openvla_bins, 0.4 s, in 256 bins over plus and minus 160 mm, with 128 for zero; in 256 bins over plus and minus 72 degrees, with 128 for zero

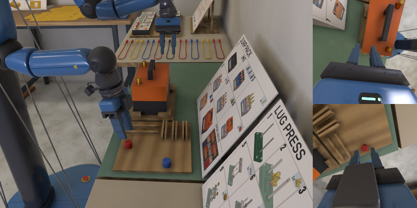R -93 79 857, 22 87 45, -33 50 -80, 36. L 45 -204 1111, 0 99 11, -99 -1 10, 32. Base. Camera 570, -4 -86 -51

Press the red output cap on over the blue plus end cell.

130 134 132 128 130 129 96 176 102 183 128 128 128 86 128 128 128
